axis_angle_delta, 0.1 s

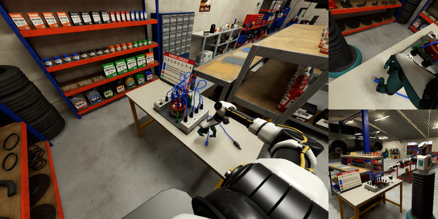R 298 -504 86, -35 9 -93, 71 68 -20, 18, tips 17 24 106, 17 70 108, 6 44 74, -10 40 66, -22 39 60. Base. Head -30 42. Camera 63 -49 725, 64 -37 -67, -50 -87 0

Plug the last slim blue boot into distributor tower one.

position: 0.2 -3.2 -0.8; rotation: 0.63 -0.26 -0.73 9.7; gripper: 1.8; thumb: 0.0 0.0 0.0; index: 0.0 0.1 0.0; middle: 0.0 0.0 0.0; ring: 0.0 0.0 0.0; little: 0.0 0.0 0.0
base: 0.0 0.0 0.0
